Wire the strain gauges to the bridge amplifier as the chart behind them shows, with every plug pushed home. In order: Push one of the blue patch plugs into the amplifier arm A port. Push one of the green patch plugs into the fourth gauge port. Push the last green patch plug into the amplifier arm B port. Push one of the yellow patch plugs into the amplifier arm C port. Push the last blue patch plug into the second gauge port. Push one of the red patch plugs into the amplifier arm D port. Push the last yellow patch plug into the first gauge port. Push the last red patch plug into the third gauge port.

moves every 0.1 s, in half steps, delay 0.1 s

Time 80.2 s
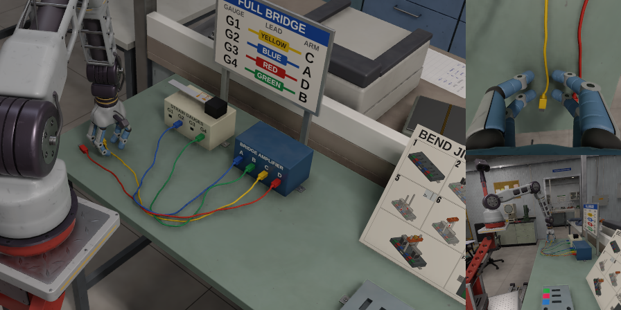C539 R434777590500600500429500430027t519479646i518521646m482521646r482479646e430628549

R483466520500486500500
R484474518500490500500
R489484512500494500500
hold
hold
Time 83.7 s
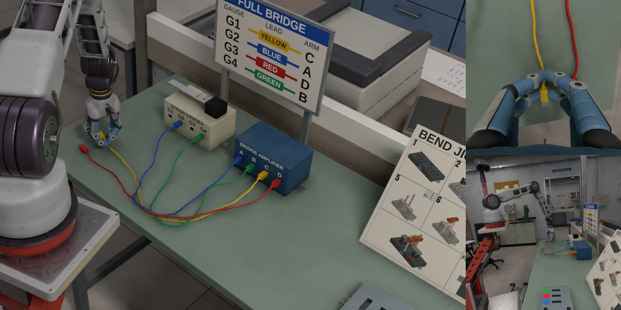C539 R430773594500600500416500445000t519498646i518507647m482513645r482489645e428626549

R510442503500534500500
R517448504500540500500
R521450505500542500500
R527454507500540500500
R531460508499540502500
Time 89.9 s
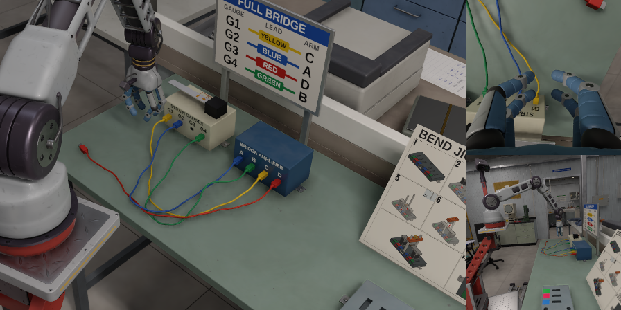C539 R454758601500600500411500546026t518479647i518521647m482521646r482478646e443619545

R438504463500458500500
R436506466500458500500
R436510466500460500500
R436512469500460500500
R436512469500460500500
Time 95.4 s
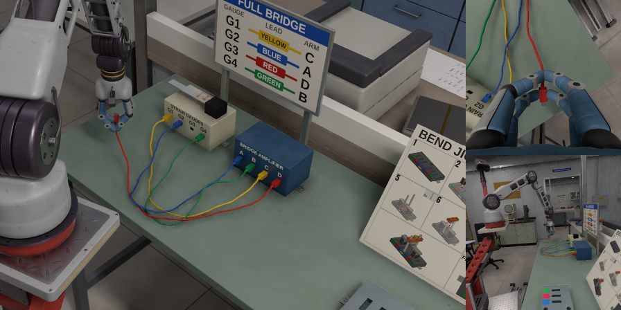C539 R444754585500600500400500495000t518497646i518505648m482511646r482487646e437608540

R571498504500540500500
R571498504500540500500
R571500504500540500500
R570504506500540500500
R570508508500540500500
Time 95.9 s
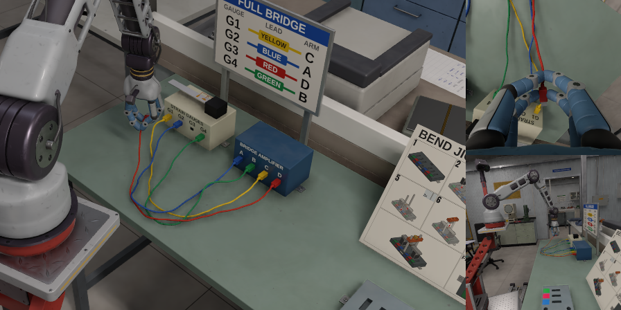C539 R462754586500600500405500530000t518497646i518505648m482511646r482487646e449610539

R570512508500540500500
R563522511500540500500
R553536516500540500500
R539550521501538498500
R530560524501532498500
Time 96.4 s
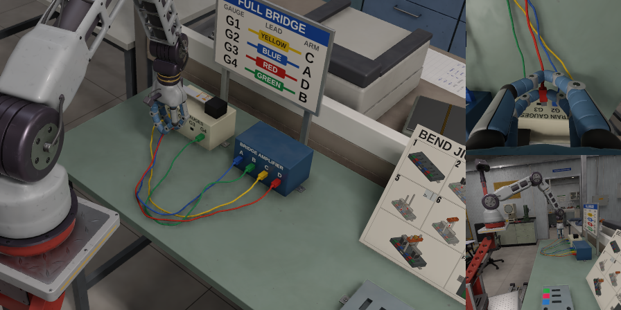C539 R477762590500600500421500561000t518497646i518505648m482511646r482487646e458619540

R519556521500522500500
R514546518500510500500
R507528510
R504514505
hold
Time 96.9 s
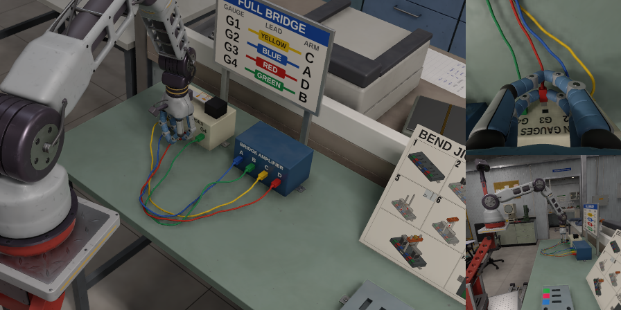C539 R480771593500600500428500569000t518497646i518505648m482511646r482487646e460630543

R500500500
hold
R504498505496500502500
R511494513490500510500
R513492517489500512500
R511494515
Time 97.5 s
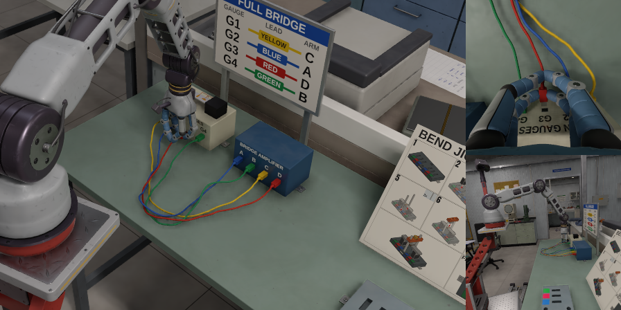C539 R482771595495600495428500569000t518497646i518505648m482511646r482487646e462633543

R507498510
R509500509
R507500507
R506500509
R507500507
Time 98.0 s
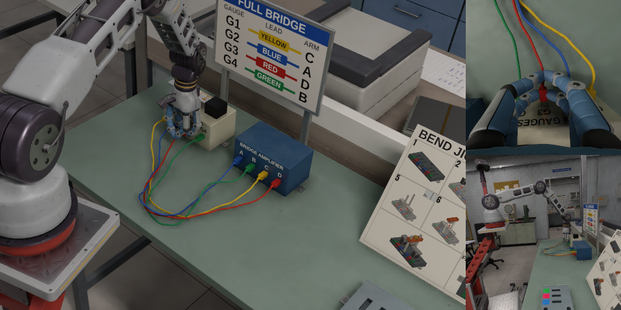C539 R483771597494600494428500569000t518497646i518505648m482511646r482487646e463636544

hold
hold
hold
R507498507
R509498511
R512498514
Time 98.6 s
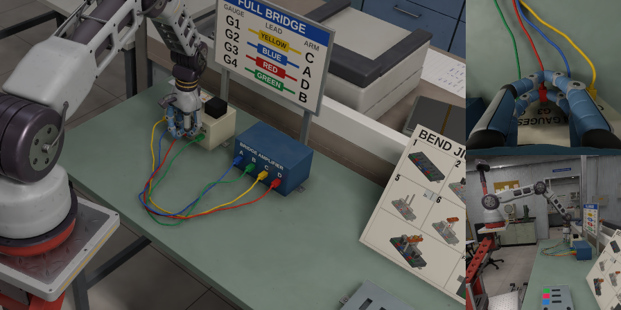C539 R484770598494600494428500569000t518497646i518505648m482511646r482487646e463637544

R511496515
R514496518
R516496519
R514498515
hold
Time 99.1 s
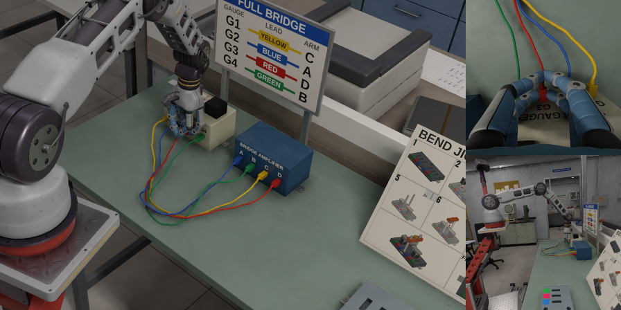C539 R485771599494600493427500569000t518497646i518505648m482511646r482487646e464638544

hold
R504496508m500460473r500540474
R500496503t500519487i500468477m500470482r500531482
R500496500t500499497i500493493m500491495r500510495
R502494501t500485500i500513498m500508500r500494500
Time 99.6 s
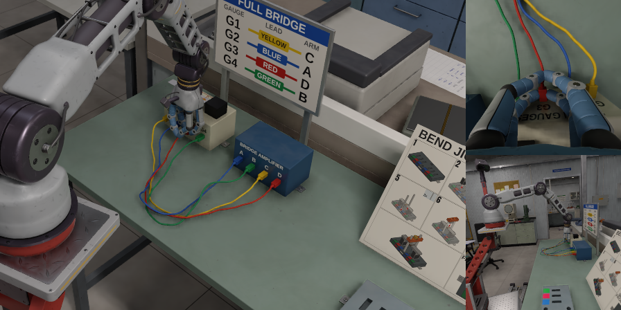C539 R485771599494600494427500569000t518496646i518505647m482511646r482487646e464637544

R500478500501502498500t500484501i500517500m500510501r500492501
R495456497502502497500m500510501r500491501
R484432484503500495500i500508501m500508501r500495501
R478418472505500496500i500502500m500502500r500499500
R468410462505500496500m500499500
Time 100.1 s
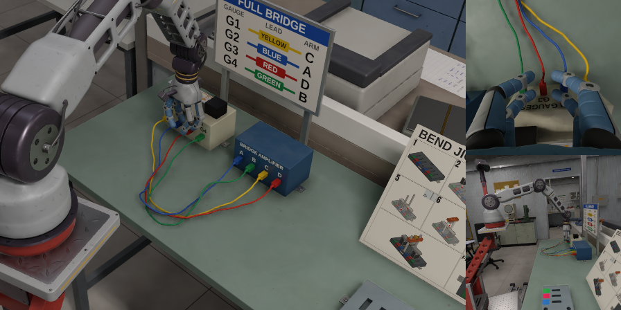C539 R483760597497600497427500569026t518479647i518521646m482523647r482478647e461623541

R463416456503500495500
R463434459502500497500
R474452467501500498500
R486476482
R495490494500500500500
